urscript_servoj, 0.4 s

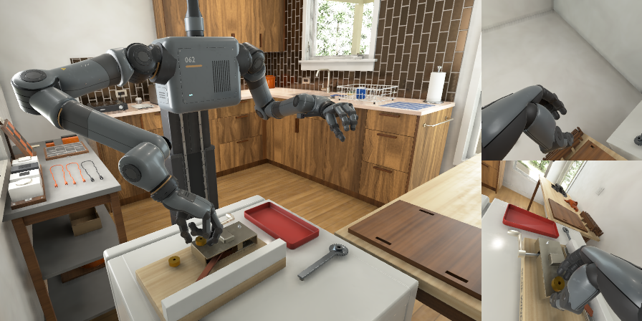R joints 24 80 -51 116 81 -32 -18, 496 -261 83, 1 0 -100, 61 80 0, 36, tips 17 20 124, 26 73 125, 6 73 125, -13 41 66. L joints -25 34 1 137 50 -19 -15, 509 249 253, 70 -30 -65, -60 25 -76, 36, tips 17 -21 124, 26 -73 125, 6 -73 124, -13 -40 67. Torso joints 781. Camera 1046 -506 482, -78 53 -33, 57 82 -4
servoj([0.4109, 1.3941, -0.8897, 2.0187, 1.4110, -0.5662, -0.3191]) # right
rq_move(159) # right
set_thumb([0.017, 0.020, 0.124]) # right
set_index([0.026, 0.073, 0.125]) # right
set_middle([0.006, 0.073, 0.125]) # right
set_ring([-0.013, 0.041, 0.066]) # right
servoj([-0.4381, 0.5987, 0.0110, 2.3831, 0.8777, -0.3364, -0.2686]) # left
rq_move(160) # left
set_thumb([0.017, -0.021, 0.124]) # left
set_index([0.026, -0.073, 0.125]) # left
set_middle([0.006, -0.073, 0.124]) # left
set_ring([-0.013, -0.040, 0.067]) # left
set_torso([0.781])

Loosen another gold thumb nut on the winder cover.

servoj([0.0148, 1.1120, -0.5888, 2.1196, 0.4599, -0.8334, 0.7117]) # right
rq_move(158) # right
servoj([-0.4369, 0.6001, 0.0104, 2.3794, 0.8799, -0.3343, -0.2697]) # left
set_middle([0.006, -0.074, 0.124]) # left
